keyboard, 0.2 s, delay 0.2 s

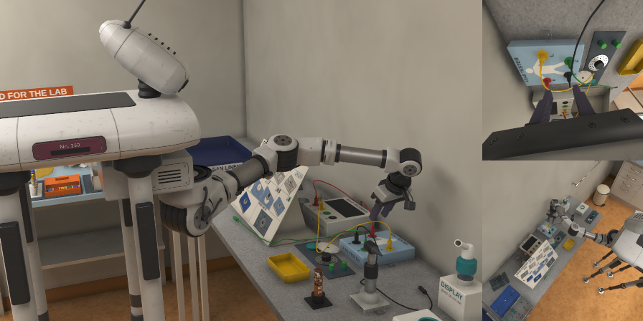R 406 675 1584, -25 88 41, -85 0 -52, 40. Base. Camera 836, -1 29 96, 100 3 0

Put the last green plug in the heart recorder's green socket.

> a15 r4 w9 k2 q7 l3 z53
